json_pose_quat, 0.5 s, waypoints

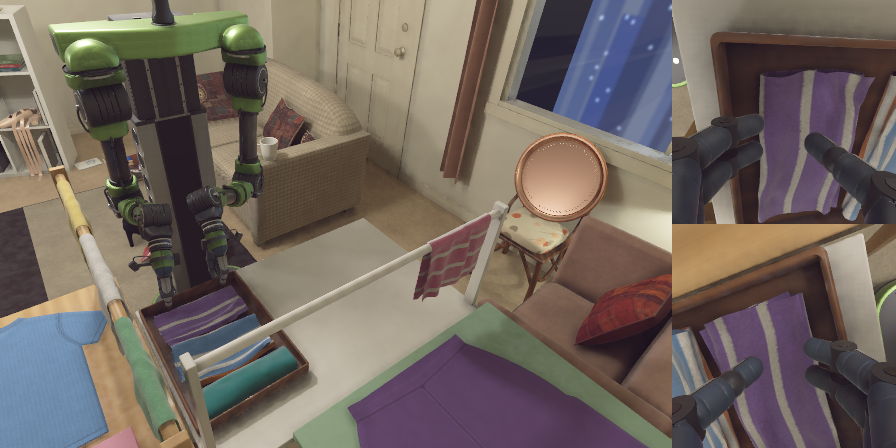R 439 -251 88, 19 -13 -97, -95 21 -22, 31, tips 0 -25 145, 12 23 146, -12 23 147. L 439 -92 88, 19 -10 -98, 98 -4 20, 30, tips 0 24 146, 12 -23 147, -12 -23 147. Base. Camera 1386 -409 1004, -63 50 -59, 60 80 5
{"right": {"position": [0.439, -0.251, 0.088], "rotation": [0.035, -0.620, 0.776, -0.111], "gripper": 0.031, "thumb": [0.000, -0.025, 0.145], "index": [0.012, 0.023, 0.146], "middle": [-0.012, 0.023, 0.147]}, "left": {"position": [0.439, -0.092, 0.088], "rotation": [0.104, 0.720, 0.685, 0.034], "gripper": 0.030, "thumb": [0.000, 0.024, 0.146], "index": [0.012, -0.023, 0.147], "middle": [-0.012, -0.023, 0.147]}, "base": [0.000, 0.000, 0.000]}

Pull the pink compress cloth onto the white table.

{"right": {"position": [0.445, -0.237, 0.118], "rotation": [0.052, -0.614, 0.777, -0.129], "gripper": 0.032, "thumb": [0.000, -0.024, 0.145], "index": [0.012, 0.024, 0.146], "middle": [-0.012, 0.024, 0.147]}, "left": {"position": [0.446, -0.077, 0.118], "rotation": [0.124, 0.719, 0.682, 0.048], "gripper": 0.032, "index": [0.012, -0.024, 0.147], "middle": [-0.012, -0.024, 0.147]}}
